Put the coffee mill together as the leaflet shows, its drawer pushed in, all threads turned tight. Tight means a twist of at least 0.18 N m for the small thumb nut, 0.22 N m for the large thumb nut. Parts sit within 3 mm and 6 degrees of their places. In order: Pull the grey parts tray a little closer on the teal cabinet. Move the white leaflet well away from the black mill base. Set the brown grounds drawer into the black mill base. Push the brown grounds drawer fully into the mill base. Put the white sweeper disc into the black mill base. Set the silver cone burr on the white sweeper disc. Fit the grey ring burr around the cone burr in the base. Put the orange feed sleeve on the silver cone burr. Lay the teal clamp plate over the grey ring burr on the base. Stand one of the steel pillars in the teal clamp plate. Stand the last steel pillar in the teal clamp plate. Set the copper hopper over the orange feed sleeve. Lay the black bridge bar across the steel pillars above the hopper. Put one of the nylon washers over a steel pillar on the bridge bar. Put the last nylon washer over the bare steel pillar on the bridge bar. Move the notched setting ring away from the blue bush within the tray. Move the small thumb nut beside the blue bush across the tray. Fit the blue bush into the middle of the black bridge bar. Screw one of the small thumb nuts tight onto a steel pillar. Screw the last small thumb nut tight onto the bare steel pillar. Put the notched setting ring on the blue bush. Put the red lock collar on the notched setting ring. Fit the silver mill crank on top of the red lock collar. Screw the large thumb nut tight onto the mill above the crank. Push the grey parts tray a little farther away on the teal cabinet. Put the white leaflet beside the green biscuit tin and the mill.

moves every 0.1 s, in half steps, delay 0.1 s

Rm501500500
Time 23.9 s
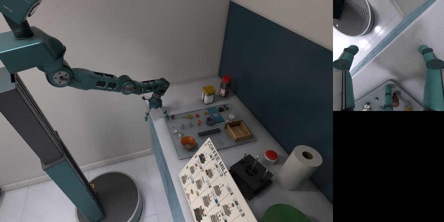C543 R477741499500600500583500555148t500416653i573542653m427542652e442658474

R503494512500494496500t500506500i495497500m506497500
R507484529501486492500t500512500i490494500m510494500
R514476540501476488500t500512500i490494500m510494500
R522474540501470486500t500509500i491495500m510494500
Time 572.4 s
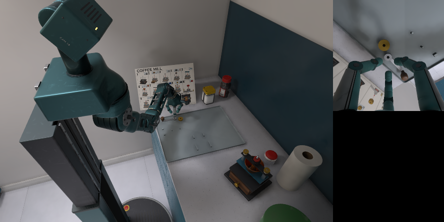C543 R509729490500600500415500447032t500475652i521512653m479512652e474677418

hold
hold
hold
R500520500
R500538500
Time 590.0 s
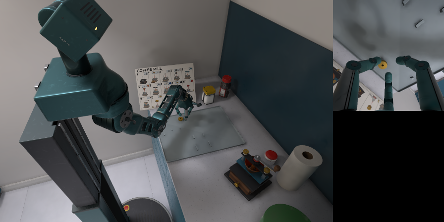C543 R524727482500600499419499442041t500471653i525514652m475515652e481679412

R473546533502492500500
R489528516
R498510504
hold
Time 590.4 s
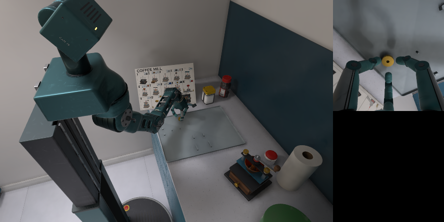C543 R519736488500600499422499437041t500471653i525514652m475515652e479676417

hold
R500500500
hold
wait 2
R502504500
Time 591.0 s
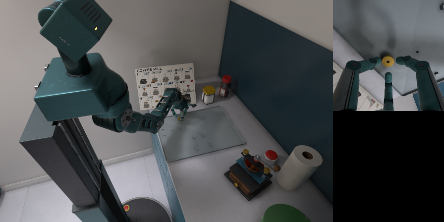C543 R519736488500600500422500437041t500471653i525514652m475515652e479676417

R504510500
R504516500
R502520500
R500520500
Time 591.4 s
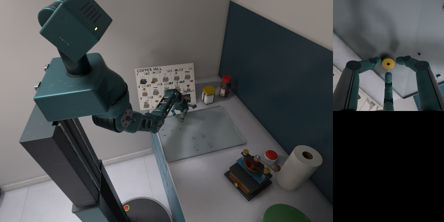C543 R519738488500600500422500437041t500471653i525514652m475515652e479676417

R500518500
R500510500
hold
hold
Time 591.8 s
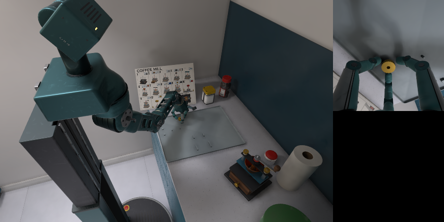C543 R519741488500600500422500437041t500471653i525514652m475515652e479676417

Rt500503500i498499500m502499500
Rt500505500i496498500m504498500
Rt500505500
Rt500505500i496498500m504498500
Rt500505500i496498500m504498500
R500500500t500501500i496498500m501499500
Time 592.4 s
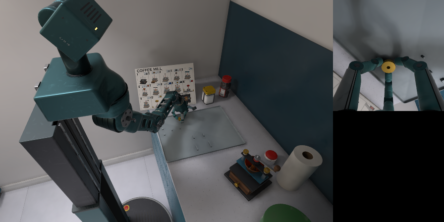C543 R519741488500600500422500437032t500476653i522512652m478513652e479676417

Rt500502499i499499499
Rt500508497i491495496m509495496
Rt500514494i484491492m517490492
Rt500517492i480488489m521488489
hold
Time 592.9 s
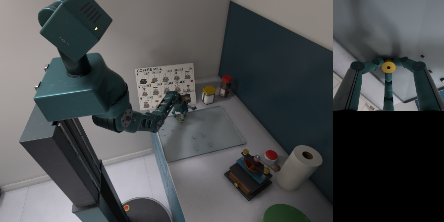C543 R519741488500600500422500437028t500478653i519511652m480512652e479676417

hold
hold
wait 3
R500496500
R500484500
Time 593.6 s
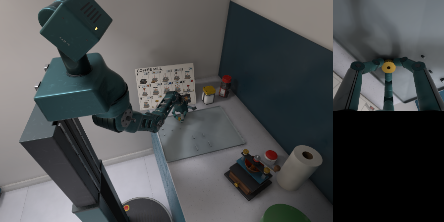C543 R519742488500600500422500437027t500479652i519511652m480512652e479676417

R502468498
R511450484500504500500
R523436467500508500500
R536436449500512500500
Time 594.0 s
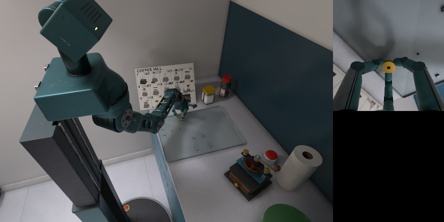C543 R520735487500600500421500438027t500479652i519511652m480512652e479677416

R550442434500516500500
R555452426498518500500
R555456424498520500500
R557458424498520500500
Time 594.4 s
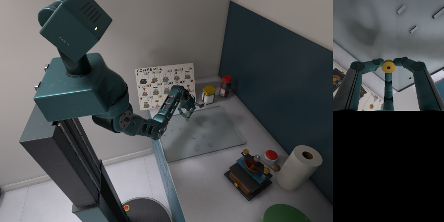C543 R530722474500600501415501448027t500479652i519511652m480512652e482680409

R557458424498518500500
R557460422498518500500
R557460422500520500500
R557460422500520500500
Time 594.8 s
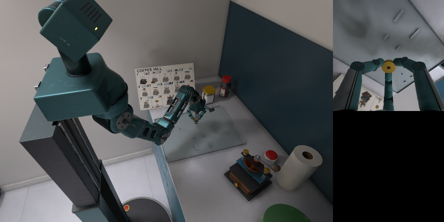C543 R543713457500600500408500460027t500479652i519511652m480512652e487682403

R557462422498518500500
R559462422498518500500
R559462424498518500500
R557462424498518500500
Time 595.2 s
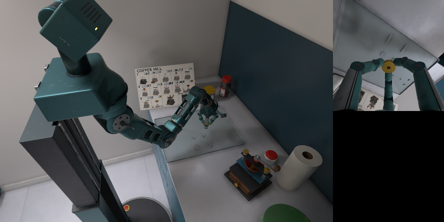C543 R555705440500600500403500474027t500479652i519511652m480512652e495680398

R557462422500520500500
R557462422500520500500
R559462422500518500500
R557462422498518500500
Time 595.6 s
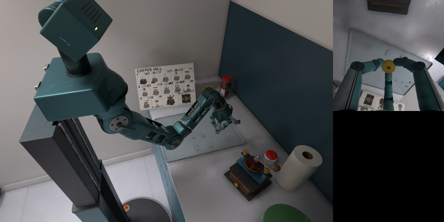C543 R568696423500600501401500489027t500479652i519511652m480512652e504677393

R557462422498518500500
R557462422500520500500
R559464422500520498500
R559464422500520498500
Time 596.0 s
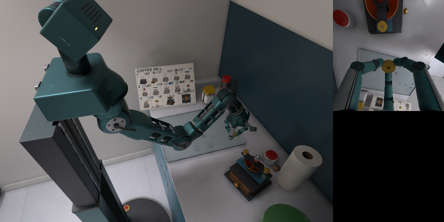C543 R581688406499600500400499503027t500479652i519511652m480511652e514671387

R557464422500520500500
R557464422498520500500
R555466424498518498500
R546476436500516498500
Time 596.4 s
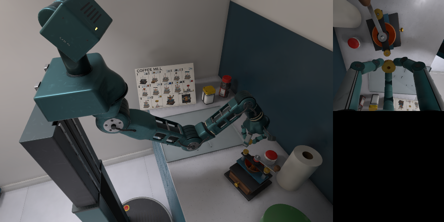C543 R594681388499600500402499518027t500479652i519511652m480511652e524662380

R534486455500514498500
R519492475
R506496494500504500500
hold
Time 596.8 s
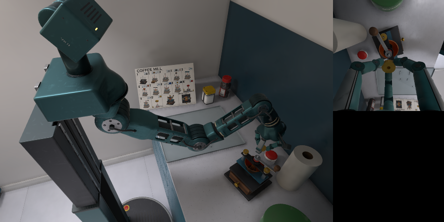C543 R601677377500600500404500527027t500479652i519511652m480511652e529655375

hold
R500500500
hold
hold
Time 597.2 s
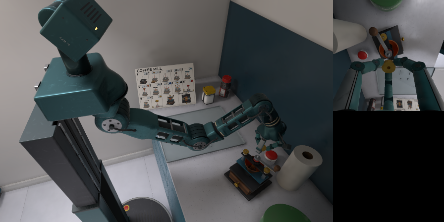C543 R602677378500600500404500528027t500479652i519511652m480511652e529655375

hold
R500522498
R500544498
R500550498
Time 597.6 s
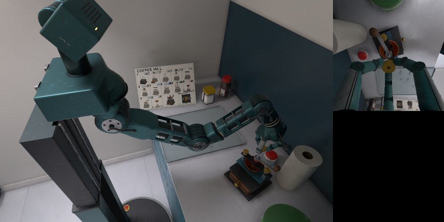C543 R602679377500600500404500528027t500479652i519511652m480511652e529656375

R500542498
R498530500
R498520500
R500518500
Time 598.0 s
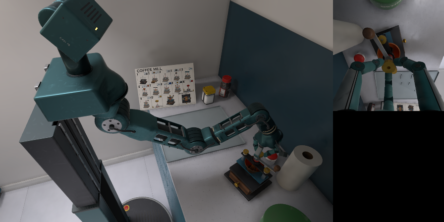C543 R602688377500600500404500528027t500479652i519511652m480511652e526660375

R500518500
hold
hold
hold
